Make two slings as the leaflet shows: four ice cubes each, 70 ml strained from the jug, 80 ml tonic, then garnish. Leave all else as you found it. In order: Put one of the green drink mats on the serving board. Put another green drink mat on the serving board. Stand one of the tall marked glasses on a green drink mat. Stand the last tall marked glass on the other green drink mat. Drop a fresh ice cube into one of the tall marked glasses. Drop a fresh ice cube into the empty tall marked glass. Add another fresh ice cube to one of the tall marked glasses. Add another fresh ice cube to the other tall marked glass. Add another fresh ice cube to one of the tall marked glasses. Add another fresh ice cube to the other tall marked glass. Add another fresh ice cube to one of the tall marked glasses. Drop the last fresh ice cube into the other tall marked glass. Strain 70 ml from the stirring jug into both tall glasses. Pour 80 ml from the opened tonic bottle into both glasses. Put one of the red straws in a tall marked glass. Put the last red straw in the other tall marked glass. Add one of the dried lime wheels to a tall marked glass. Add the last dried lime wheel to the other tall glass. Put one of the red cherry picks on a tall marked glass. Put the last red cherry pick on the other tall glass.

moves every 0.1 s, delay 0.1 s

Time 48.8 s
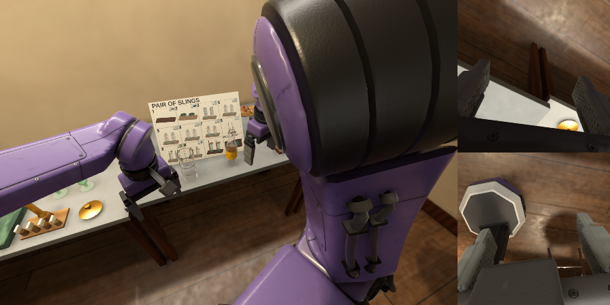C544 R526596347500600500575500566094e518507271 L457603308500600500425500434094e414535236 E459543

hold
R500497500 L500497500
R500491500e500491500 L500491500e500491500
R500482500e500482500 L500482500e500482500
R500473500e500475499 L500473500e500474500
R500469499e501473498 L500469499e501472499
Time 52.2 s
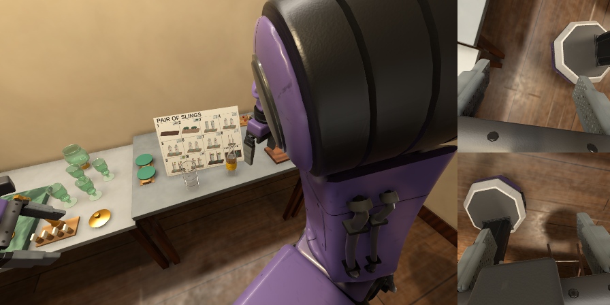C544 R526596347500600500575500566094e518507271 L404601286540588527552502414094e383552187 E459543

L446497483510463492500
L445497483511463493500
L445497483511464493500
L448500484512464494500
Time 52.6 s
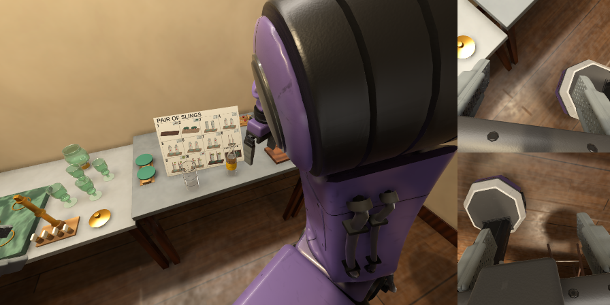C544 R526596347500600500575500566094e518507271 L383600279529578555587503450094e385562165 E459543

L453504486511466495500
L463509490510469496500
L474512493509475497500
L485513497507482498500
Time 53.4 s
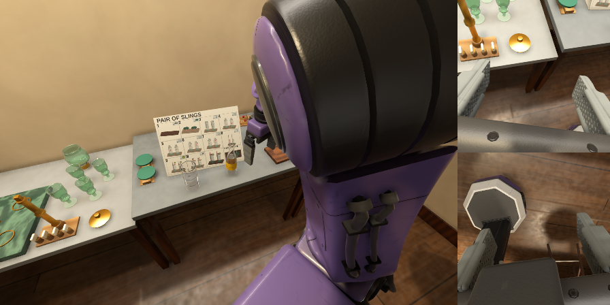C544 R526596347500600500575500566094e518507271 L365605274499565576600500502094e390571152 E459543

hold
hold
R500501500 L500500500
R499503498498499500500
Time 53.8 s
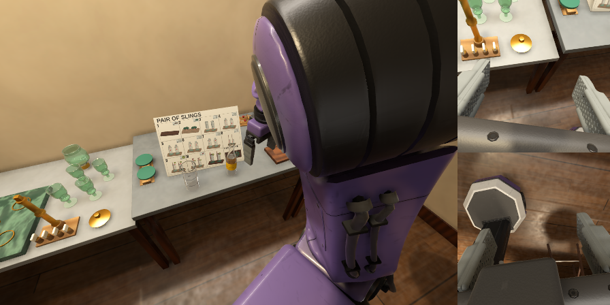C544 R526596347500600500575500566094e518507271 L365605274498564577600500503094e390571151 E459543

R498508495495498499500e505498508
R497514491491497497500e509497515
R495520488488495496500e514496522
R493524485485493496500e518497529
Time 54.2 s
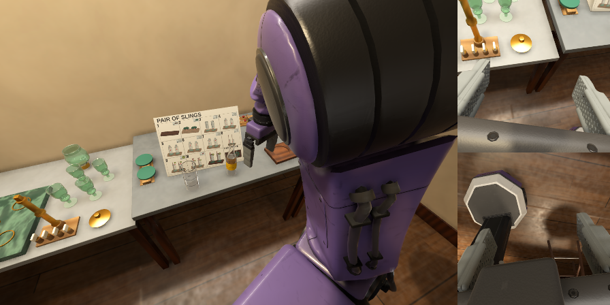C544 R526598346501600495574502567094e519506273 L365605274498564577600500503094e390571152 E459543

R490527482483490495500e522498536
R488528480481488495500e526500542
R486528480481486494500e530503547
R484525482483485495500e535508550
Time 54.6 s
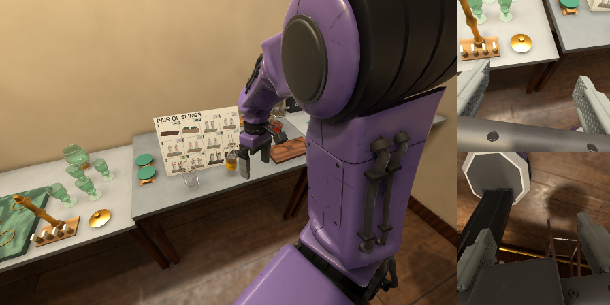C544 R522608339510596474566513574094e529506288 L365605274498564577600500503094e390571151 E459543

R482523485486484497500e538513552
R479520490489483499500e542518552
R476517496493483501500e544525553
R472513503497483504500e545531551
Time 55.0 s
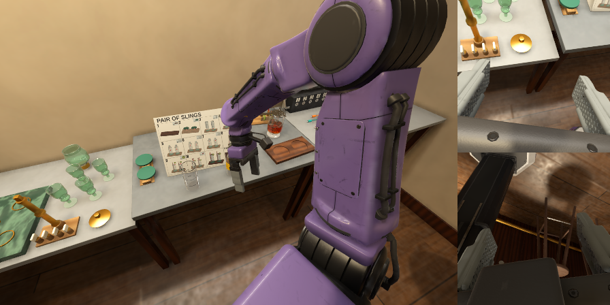C544 R517615334520590462553523581094e538509302 L365605274498564577600500502094e390571151 E459543

R468510509502484508500e546536547
R465507515505485512500e545541543
R463503520509487516500e544546538
R462499526511489518500e543549533
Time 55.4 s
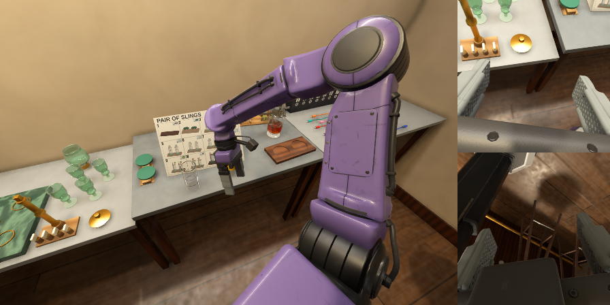C544 R505620337520592467532526591094e557525322 L365605274498564577600500502094e390571151 E459543

R464493531514492520500e541550526
R468488537515495521500e539549520
R475484540516499521500e537546513
R483481541516502519500e533542508
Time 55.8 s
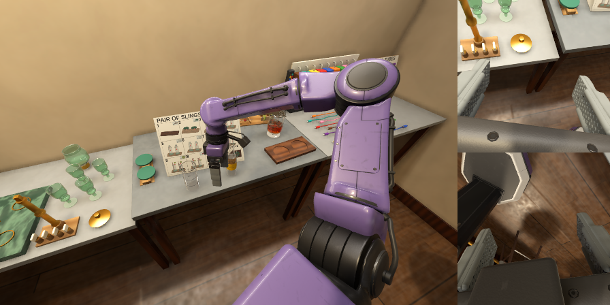C544 R494618346503598480519519596094e567537329 L365605274498564577600500502094e390571151 E459543

R490480540515504517500e530538504
R496481537513505514500e525532501
R501484532510505511500e520525499
R503488524508505508500e514518498
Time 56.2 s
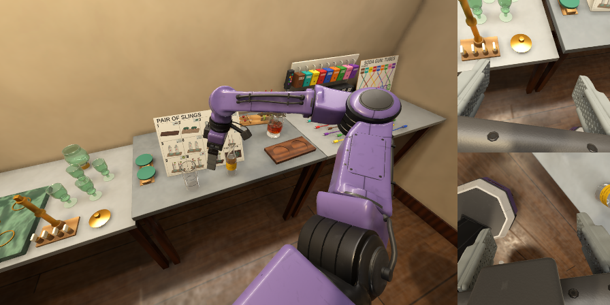C544 R489611360482598498519506598094e577551331 L365605274498564577600500502094e390571151 E459543

R503492515e509510498
R501496507503502502500e505506499
hold
hold
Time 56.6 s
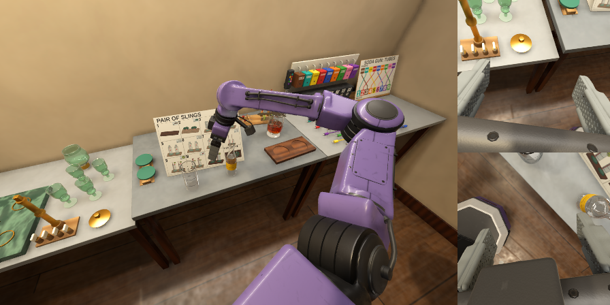C544 R490608367475597506524500597094e581556331 L365605274498564577600500503094e390571151 E459543

hold
hold
B500500497
R500500500 B500500491
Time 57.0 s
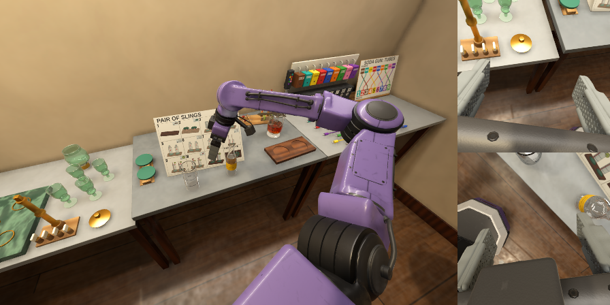C544 R490608367475597506524500597094e581556331 L365605274498564577600500503094e390571151 E459543

B500500484
B500500478
R502500501 L501500501 B500500472
B500500465
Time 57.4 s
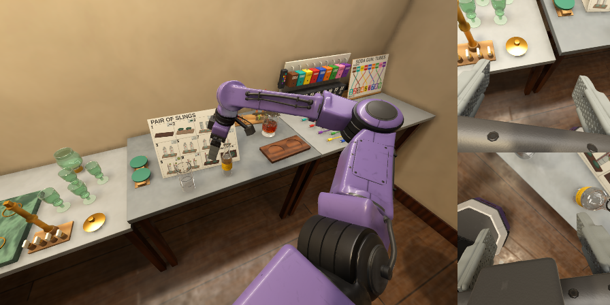C544 R490608367475597506524500597094e581556331 L365605274498564577600500502094e390571152 E459543

L501500501 B500500459
B500500454
B500500449
R501500500 L500499501500501500500 B500500443
